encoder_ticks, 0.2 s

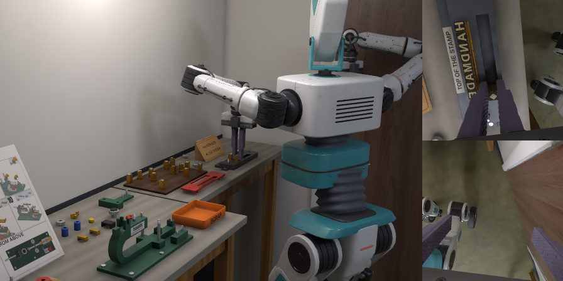R joints 10 115 20 125 -52 98 -139, 281 -340 240, 0 0 -100, 0 -100 0, 128. L joints 102 17 -107 92 -79 76 10, 456 39 39, 0 0 -100, -89 -47 0, 14. Torso joints 334. Base. Camera -1238 1365 632, 79 -56 -24, -57 -82 2
2159,3354,2275,3475,1453,3163,462,128,3207,2239,831,3094,1152,2915,2160,14,334,0,0,2048

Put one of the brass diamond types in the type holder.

2158,3354,2275,3475,1453,3163,461,128,3204,2242,828,3098,1148,2911,2161,0,334,0,0,2048
